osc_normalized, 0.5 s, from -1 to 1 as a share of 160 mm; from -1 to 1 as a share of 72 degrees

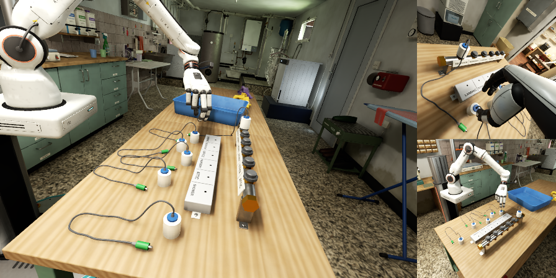R 635 149 138, 1 0 -100, 35 -94 1, 52, tips 21 30 176, 34 103 178, 9 103 178, -14 57 94, -31 55 85. Base. Camera 577 -721 421, 12 90 -42, 99 -7 12

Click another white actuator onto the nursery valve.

[-0.066, 0.019, -0.072, -0.003, 0.002, -0.010, 0.23, 0.000, 0.000, 0.000, 0.000, 0.000, 0.000, 0.000, 0.000, 0.000, 0.000, 0.000, 0.000, 0.000, 0.000, 0.000, 0.000, 0.000, 0.000]
